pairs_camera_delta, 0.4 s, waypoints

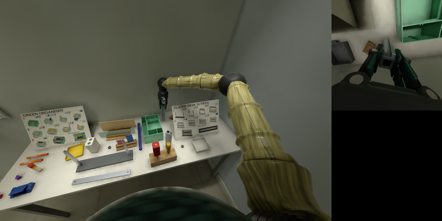R -22 -39 1012, 0 75 66, -98 -12 14, 30. Base. Camera 826, 0 -75 -66

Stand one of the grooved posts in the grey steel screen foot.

position x=+1 y=-9 z=-7 rotation rx=+0.0 ry=+0.1 rz=+0.0 grip=-29 | base forward=+0 left=+0 turn_left=+0.0
